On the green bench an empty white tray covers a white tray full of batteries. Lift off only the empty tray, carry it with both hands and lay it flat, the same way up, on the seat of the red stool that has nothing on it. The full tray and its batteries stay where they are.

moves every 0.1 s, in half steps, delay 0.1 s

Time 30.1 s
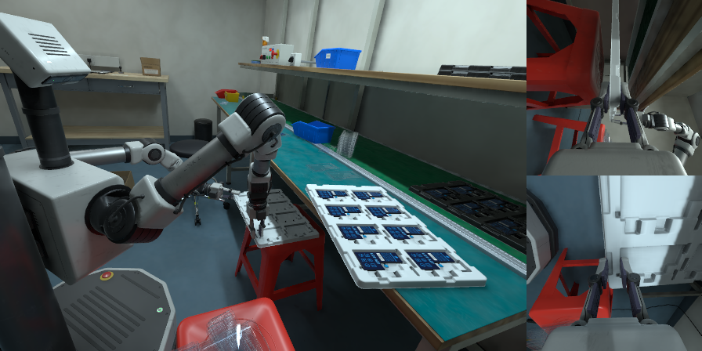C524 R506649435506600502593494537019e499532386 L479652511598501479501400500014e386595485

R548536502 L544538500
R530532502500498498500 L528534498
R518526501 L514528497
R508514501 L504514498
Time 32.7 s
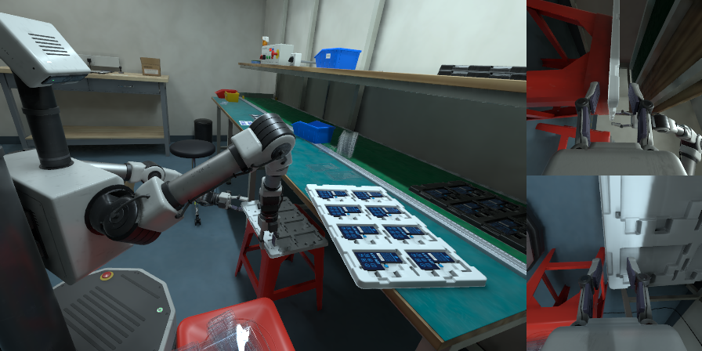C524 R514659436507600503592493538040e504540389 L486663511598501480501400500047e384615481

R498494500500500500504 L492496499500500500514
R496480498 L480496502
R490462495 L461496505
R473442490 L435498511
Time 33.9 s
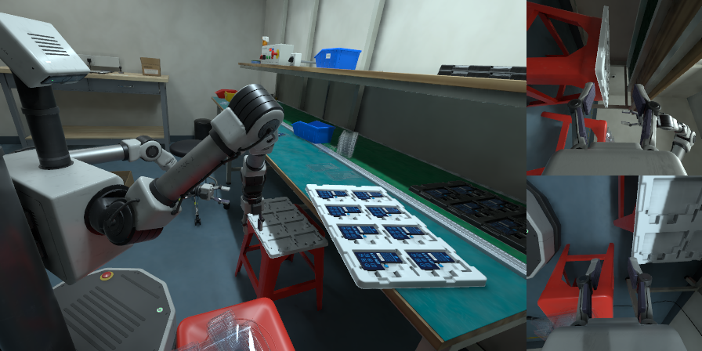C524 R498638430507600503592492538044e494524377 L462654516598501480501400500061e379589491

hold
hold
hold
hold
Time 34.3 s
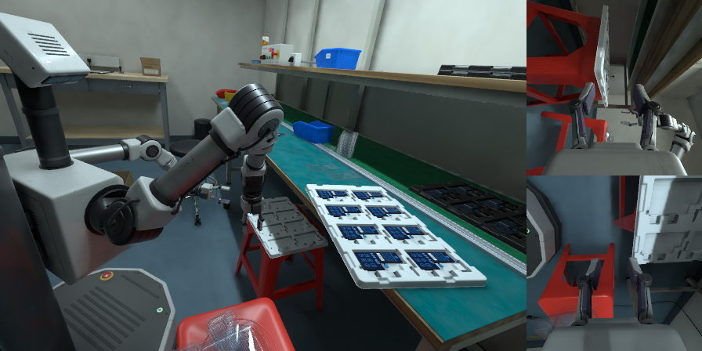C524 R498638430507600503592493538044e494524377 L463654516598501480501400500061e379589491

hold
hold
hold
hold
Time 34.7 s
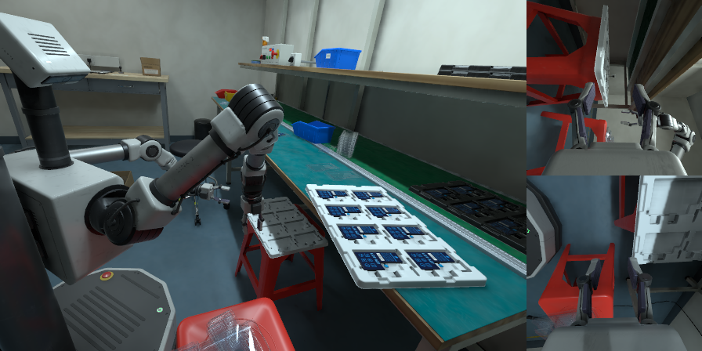C524 R498638430507600503592493538044e494524377 L463654516598501480501400500061e379589491

hold
hold
hold
hold
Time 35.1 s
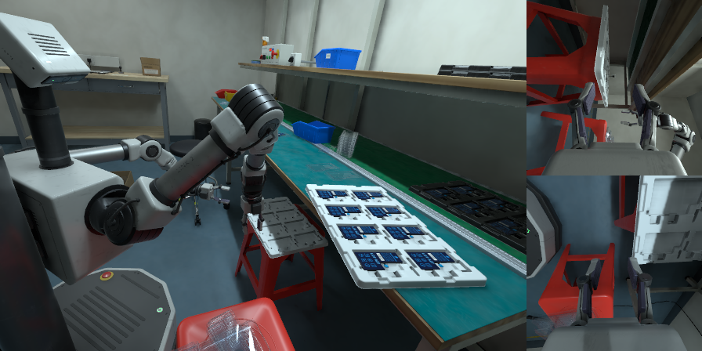C524 R498638430507600503592493538044e494524377 L463654516598501480501400500061e379589491

done
